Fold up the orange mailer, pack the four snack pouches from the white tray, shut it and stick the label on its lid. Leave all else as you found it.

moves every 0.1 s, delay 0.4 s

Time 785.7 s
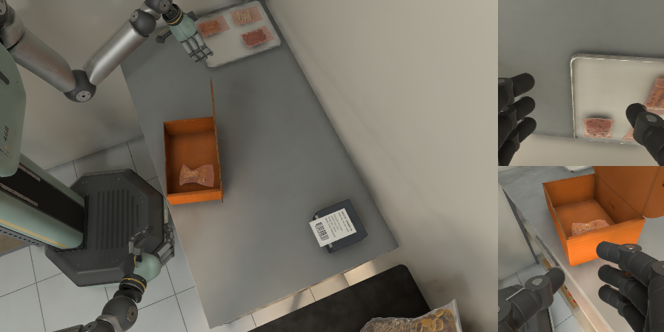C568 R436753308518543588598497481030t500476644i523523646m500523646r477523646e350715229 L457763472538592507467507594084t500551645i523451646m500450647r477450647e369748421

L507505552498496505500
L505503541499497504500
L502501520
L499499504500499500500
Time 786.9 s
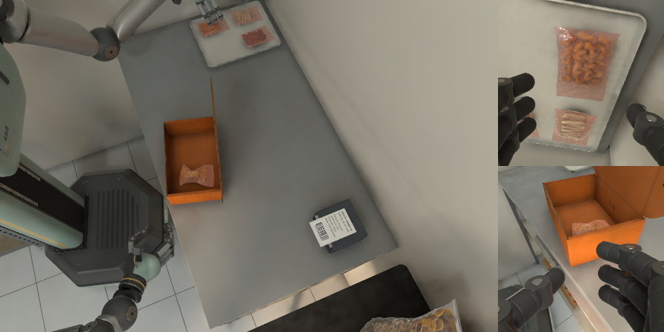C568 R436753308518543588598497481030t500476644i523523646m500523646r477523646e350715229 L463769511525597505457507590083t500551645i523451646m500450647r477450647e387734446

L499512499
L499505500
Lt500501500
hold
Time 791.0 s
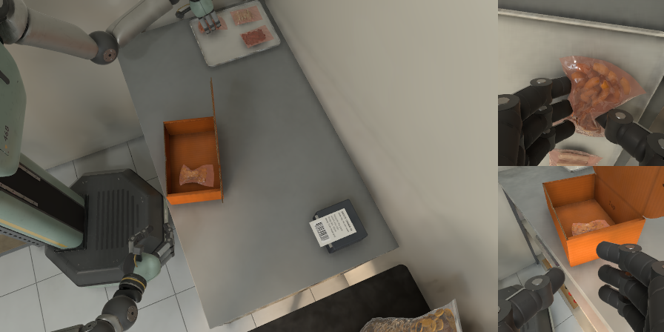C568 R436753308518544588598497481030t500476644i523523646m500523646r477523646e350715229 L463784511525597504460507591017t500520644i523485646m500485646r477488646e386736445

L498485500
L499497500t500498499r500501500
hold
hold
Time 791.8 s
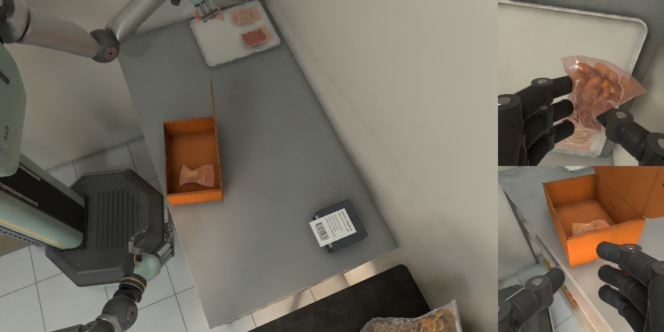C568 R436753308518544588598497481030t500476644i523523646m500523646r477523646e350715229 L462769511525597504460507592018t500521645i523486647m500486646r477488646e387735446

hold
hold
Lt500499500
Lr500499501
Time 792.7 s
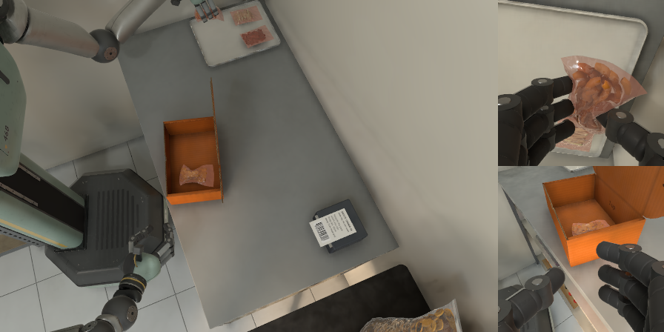C568 R436753308518544588598497481030t500476644i523523646m500523646r477523646e350715229 L462769511525597504460507592017t500521645i523486647m500486647r477488646e387735446

Lt500499500
hold
hold
hold
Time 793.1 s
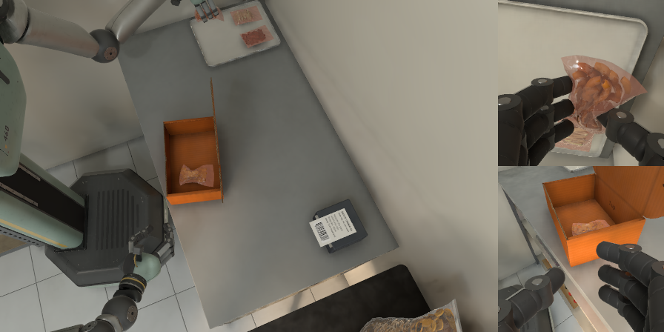C568 R436753308518544588598497481030t500476644i523523646m500523646r477523646e350715229 L462769511525597504460507592018t500522645i523485647m500486647r477487647e387735446

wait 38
L496496478500502498500
L493493457501503495500
L491492447502504495500e479522464
L491491447501504495500e478518467
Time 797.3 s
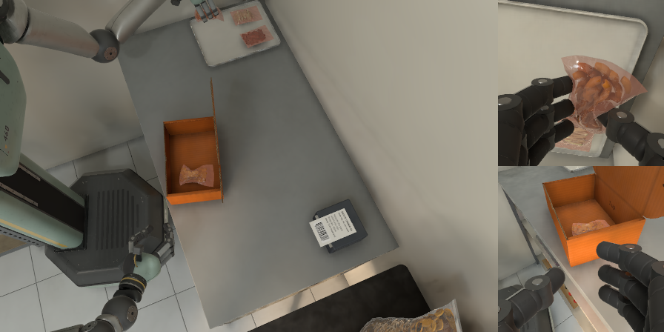C568 R436753308518544588598497481030t500476644i523523646m500523646r477523646e350715229 L462769511525597504460507592018t500522645i523485647m500486647r477487647e387735446

L492492448501504495500
L492493450501504495500
L492493450501504495500
L492492449501504495500
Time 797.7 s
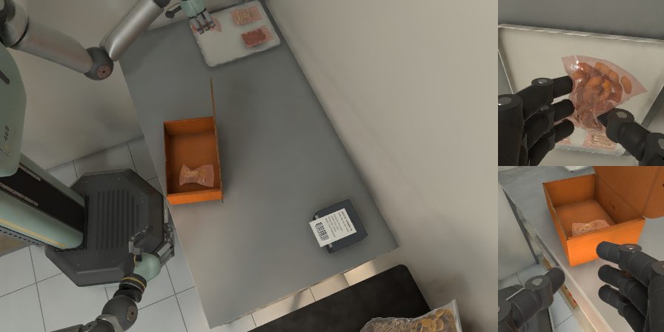C568 R436753308518543588598497481030t500476644i523523646m500523646r477523646e350715229 L459767493531595504465507593018t500522645i523485647m500486647r477487647e381741434

L491492448501504495500
L491493449500504495500
L492493450500504496500
L492493450500504497500
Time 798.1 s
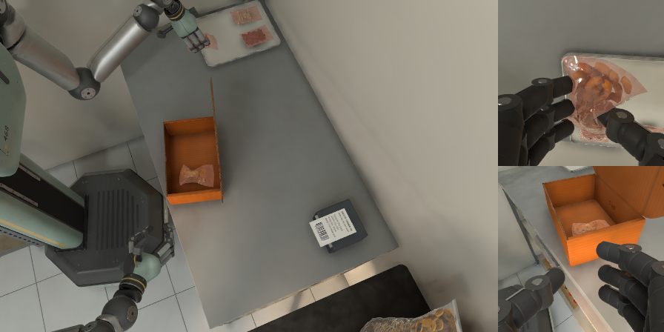C568 R436753308518543588598497481030t500476644i523523646m500523646r477523646e350715229 L457763471538592504471508595018t500522645i523485647m500486647r477487647e371747421

L492494450500504497500
L492495450499505498500
L492496449498505499500
L492496449498505500500e487501509
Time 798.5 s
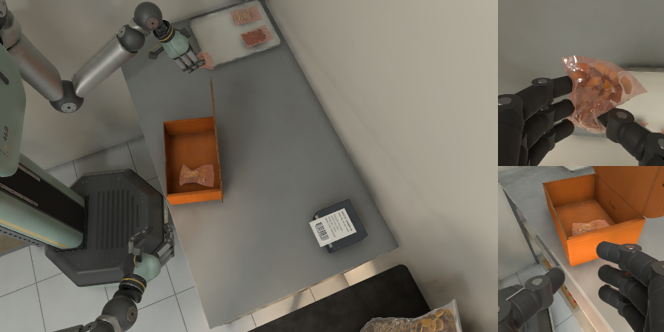C568 R436753308518543588598497481030t500476644i523523646m500523646r477523646e350715229 L454760448545589504476508597018t500522645i523485647m500486647r477487647e358751411

L493497451498505502500e494501512
L494499451498505503500e501500511
L497500450498504503500e508500510
L499502450498503504500
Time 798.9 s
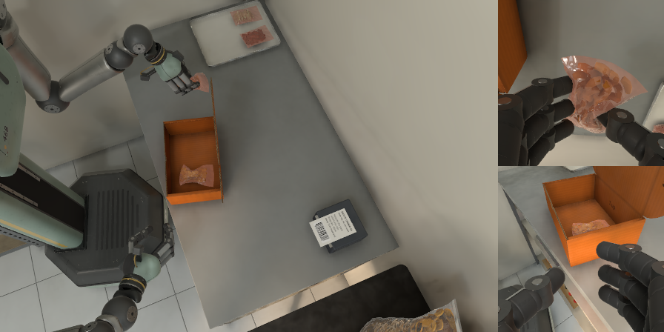C568 R436753308518543588598497481030t500476644i523523646m500523646r477523646e350715229 L451758425547588500483509598018t500522645i523485647m500486647r477487647e347752412

L502503450499502505500
L503505452499501506500
L503513459499500506500
L503522468500500506500
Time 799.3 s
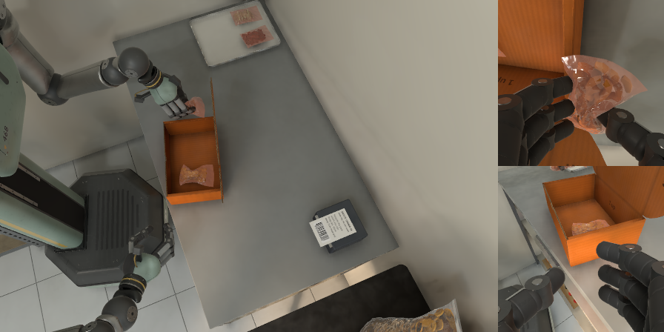C568 R436753308518543588598497481030t500476644i523523646m500523646r477523646e350715229 L449758403543590495489510599018t500522645i523485647m500486647r477487647e347752419

L502534482501500505500
L500542493500500505500
L499540500500500504500
L499531501
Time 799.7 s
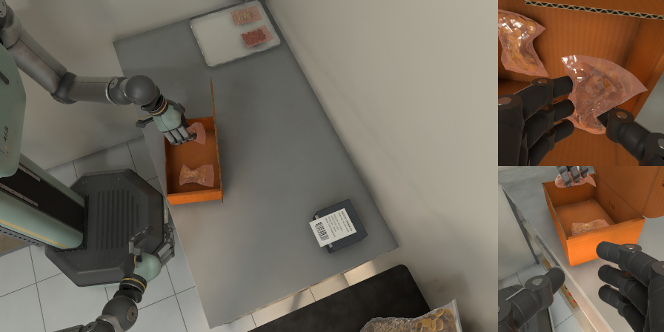C568 R436753308518543588598497481030t500476644i523523646m500523646r477523646e350715229 L451762383535594495489510599018t500522645i523485647m500486647r477487647e357751420

L499521501
L499516501
L499508501
hold
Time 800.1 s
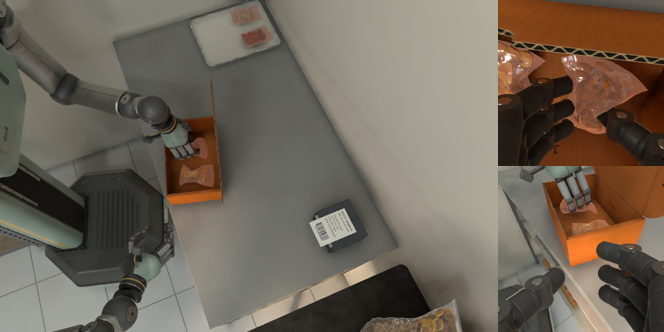C568 R436753308518543588598497481030t500476644i523523646m500523646r477523646e350715229 L451779380528596496488508599018t500522645i523485647m500486647r477487647e357751419

hold
hold
hold
hold
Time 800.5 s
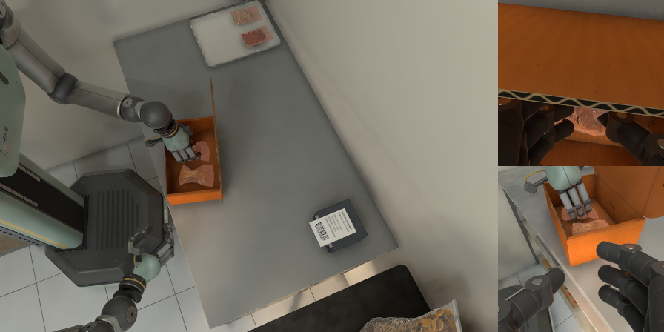C568 R436753308518543588598497481030t500476644i523523646m500523646r477523646e350715229 L451784380529596495488508599018t500522645i523486646m500486647r477487647e355751419

hold
hold
hold
L499499501500500500500
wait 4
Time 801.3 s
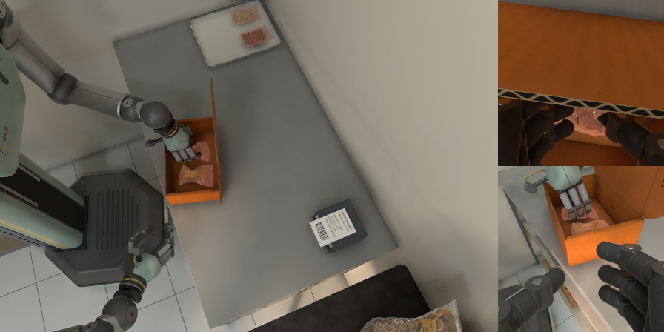C568 R436753308518543588598497481030t500476644i523523646m500523646r477523646e350715229 L451784380529596495488509599018t500522645i523486646m500486647r477487647e355751419

hold
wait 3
Lt500501500i500497500m500498500r500497500
Lt500510500i500487501m500487501r500486501
Lt500518500i500479500m500478500r500477500
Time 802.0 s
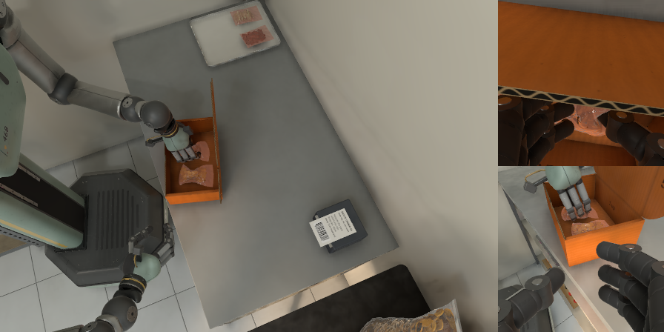C568 R436753308518543588598497481030t500476644i523523646m500523646r477523646e350715229 L451784380529596495488508599018t500522645i523486647m500486647r477487647e355751419

Lt500519500i500482500m500477500r500477500
Li500479499m500482499r500482499
Li500488499
Li500493500
hold
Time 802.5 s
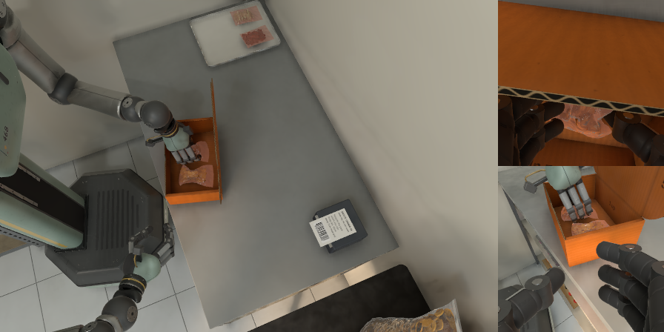C568 R436753308518543588598497481030t500476644i523523646m500523646r477523646e350715229 L451784380529596495488508599041t500531645i523473647m500473647r477473647e355751419

hold
hold
hold
hold
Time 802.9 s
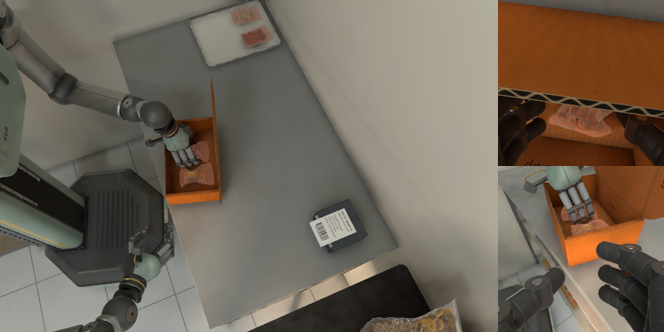C568 R436753308518543588598497481030t500476644i523523646m500523646r477523646e350715229 L451784380529596495488508599064t500542645i523459646m500459647r477460646e355751419

hold
hold
L499491501
L499479501
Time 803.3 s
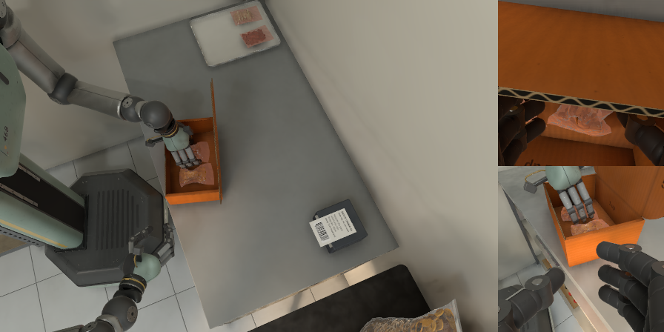C568 R436753308518543588598497481030t500476644i523523646m500523646r477523646e350715229 L451784380529596495488508599065t500542645i523459647m500459647r477459646e355751419

L498465501500500498500
L496454501499501496500
L495453508499500495500t500504500i500497500m500496500r500496500
L495461519501500494500t500508500i500493500m500493500r500493500
L496474533503500493500t500509500i500492500m500491500r500491500
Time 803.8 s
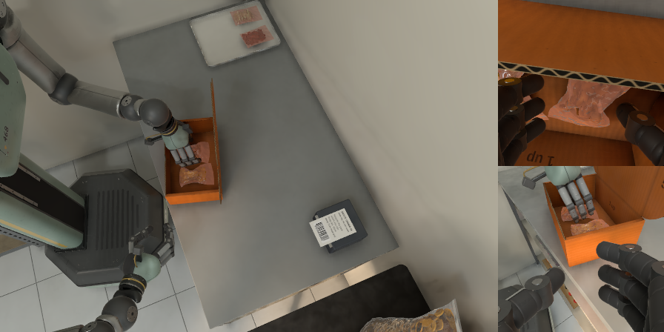C568 R436753308518543588598497481030t500476644i523523646m500523646r477523646e350715229 L451780380529596495488509599065t500542645i523459647m500459647r477459646e356751419

L495487547504499493500
L496494554504498492500
L498496554503498493500
L501498554503496494500i500499500
